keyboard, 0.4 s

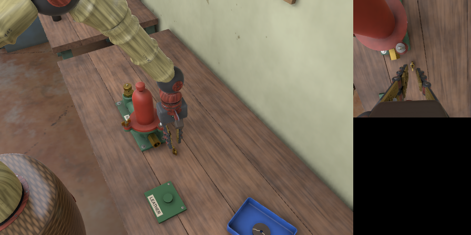R -39 822 679, 0 100 0, 94 0 33, 23. Camera 902, -3 72 69, 100 3 0

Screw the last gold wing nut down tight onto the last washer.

> f10
